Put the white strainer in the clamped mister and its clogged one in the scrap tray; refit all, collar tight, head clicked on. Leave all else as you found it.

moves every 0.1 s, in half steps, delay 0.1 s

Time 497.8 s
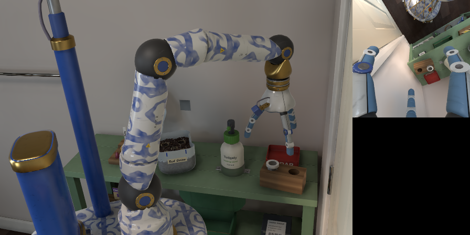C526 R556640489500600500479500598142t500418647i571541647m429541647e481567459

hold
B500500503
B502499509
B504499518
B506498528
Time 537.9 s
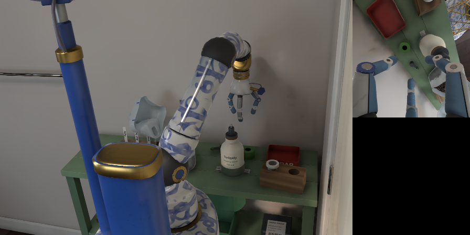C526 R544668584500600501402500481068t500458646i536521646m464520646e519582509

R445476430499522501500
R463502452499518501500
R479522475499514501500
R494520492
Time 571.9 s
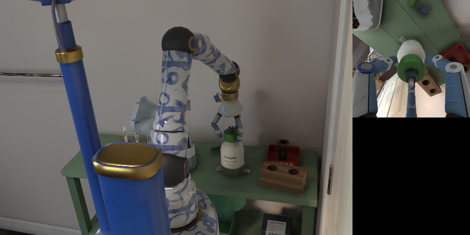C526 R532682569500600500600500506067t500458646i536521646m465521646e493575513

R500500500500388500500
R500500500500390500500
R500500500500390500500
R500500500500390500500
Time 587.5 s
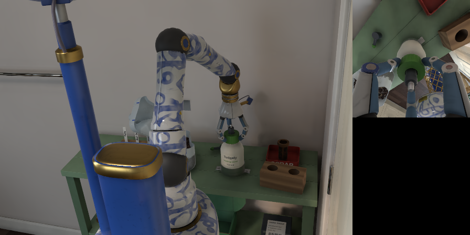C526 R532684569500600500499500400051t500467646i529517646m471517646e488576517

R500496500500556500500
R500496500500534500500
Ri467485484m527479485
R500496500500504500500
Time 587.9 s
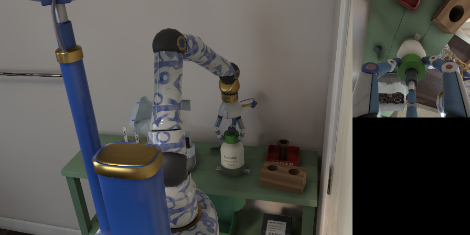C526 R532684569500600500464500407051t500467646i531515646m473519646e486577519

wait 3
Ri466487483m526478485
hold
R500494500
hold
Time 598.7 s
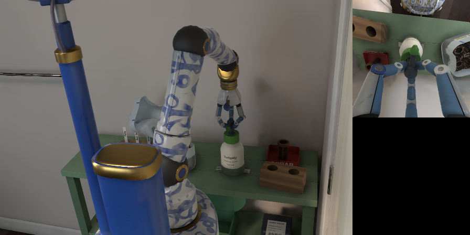C526 R532671569501600501426500567019t500482644i514509644m485509644e502572503

hold
R501518501
R501510501
R500504500499498501500
R500498500
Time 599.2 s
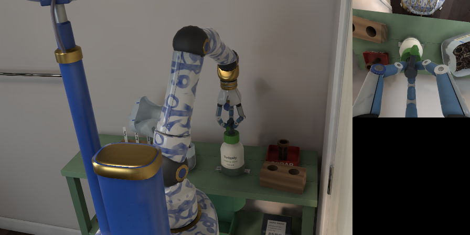C526 R532671569500600500426500567019t500482644i514509644m485509644e502572503

R500496500
Rt500528482i466480471m535480471
Rt500523487i471483479m530483479
Rt500526484i468481475m532481474
Rt500522488i473484481m527484481
Rt500508497i490494495m511494495
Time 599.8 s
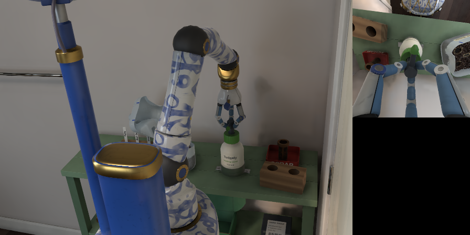C526 R532671569500600500425500567020t500481645i515509644m485509644e502572502

R500500500t500499500i499500500m501500500
Ri500501500m500501500
R500500500t500499499i501501499m499501499
Rt500499499i501501499m499501499
R500494500t500495500i506503500m495503500
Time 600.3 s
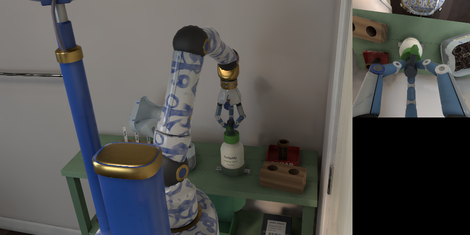C526 R532671569500600500425500567025t500479645i517510645m482510645e501572502

R500476500t500486501i513508501m487507501
R500454500t500481502i517510502m484509502
R497428494t500480501i518510501m483510501
R492412485i513507501m487508501
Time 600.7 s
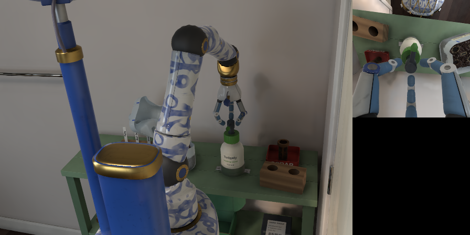C526 R532666569500600500425500566050t500466646i528517646m472516646e500571501

R479418461t500493500i508504500
R466434439
R457450422i502501500
R457464422
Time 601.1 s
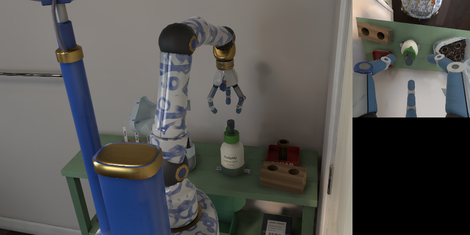C526 R528649562500600501425500567078t500453647i541523646m459524647e491566491

R465478438
R476486456
R488494478
hold
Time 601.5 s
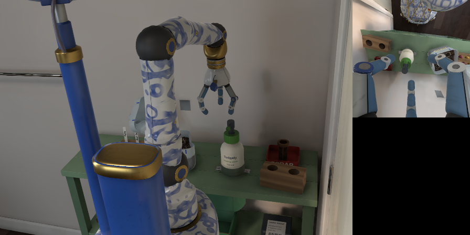C526 R520643548500600501425500567079t500452647i541524646m459524647e479564479

hold
hold
hold
hold
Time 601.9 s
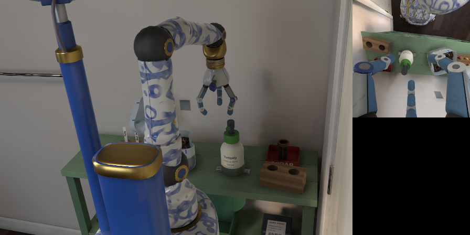C526 R520643547500600500425500566079t500452647i541524646m459524647e479564479

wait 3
R509512514500496500500t500501500i499499500m501499500
R520522532500494500500t500509499i488493498m512493498
R530534553500492500500t500502500i498499500m502499500
R538544565500490500500t500509499i490494499m510494498
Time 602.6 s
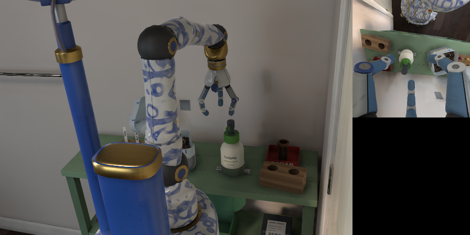C526 R522645551500600500424500565073t500455646i539522646m462522647e482564482

R540552569500488500500t500498501i504502501m496502501
R537556566501488499500
R527562550501490499500
R518568533t500498500
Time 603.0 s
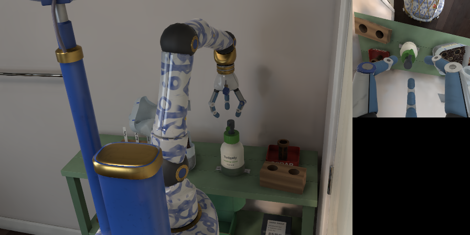C526 R530658566499600499418500558070t500457647i537521647m463521647e498569498

R509570517
R503568506
R500566500e523512513
R500564500
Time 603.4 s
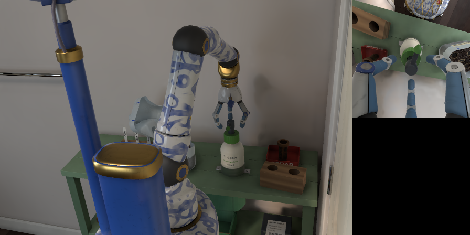C526 R532673569500600499417500557073t500455647i539522647m462522647e503573504

R500556500
R499542499
R499524499
hold
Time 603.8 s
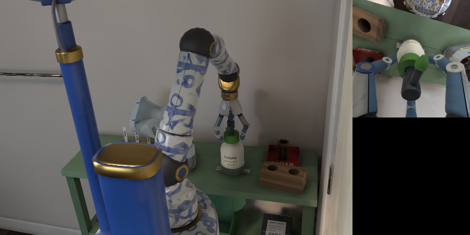C526 R532683569500600499418500557073t500455647i539522647m462522647e506575507

hold
hold
Rt500506500i495497500m505497500
Rt500512500i490495500m510494500
Rt500506500i496498500m504498500
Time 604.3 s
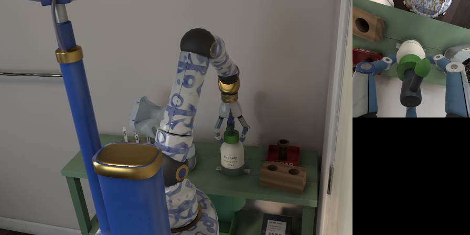C526 R532684569500600500418500557071t500457647i538522647m462522647e506575507

R501500499500502500500t500508498i489494498m511494497
R500500500500504500500t500518494i478487492m523487491
R500500500500510500500t500527489i467481483m534480482
R500498500500532500500t500528488i468482482m534480481
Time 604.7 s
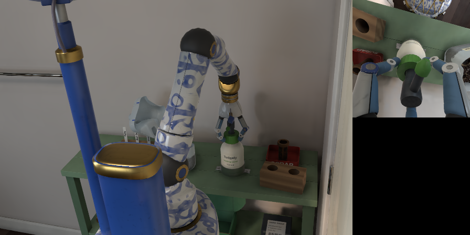C526 R532684569500600500418500558052t500466646i529516646m470518646e506575507

R500498500500556500500i467483482
R499498499500570500500t500526489i465485482m530478482
R497498497501568501500i464488482m528476482
R497498497501546501500i462490482m526474483
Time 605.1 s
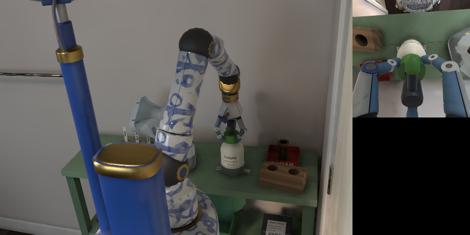C526 R533684569500600500447500585051t500467646i533511646m476521646e504575508

Ri460492482m524472483
Rm523469483
Ri460494482m523468482
Rt500520493i468492487m521476487
Rt500507498i489498497m507492497
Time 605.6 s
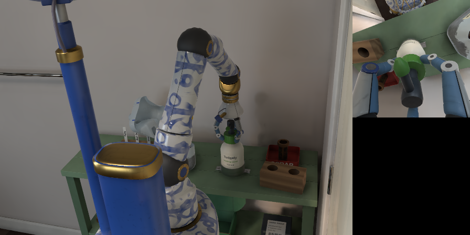C526 R532684569499600500457500590051t500467646i532510645m476523646e504575508

R499496499t500499500i501500500m500501500
Rt500499500i501501500m499500500
R499496499t500498500i501502500m499500500
R500496500t500498500i502502500m499500500
R500492500500500500500t500494500i504504500m494501500
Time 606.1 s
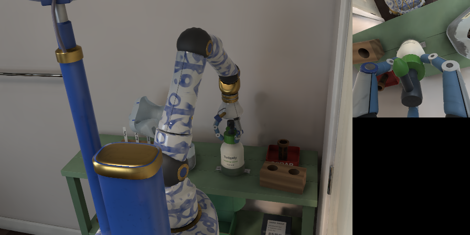C526 R532684569499600500459500591056t500464646i534511646m474525646e504575508

R500476500500496500500t500489501i508509501m486503500
R499454499500492500500i507510501m486500501
R499428499500486500500i504508500m490499500
R499410499500482500500i501505500m496498500
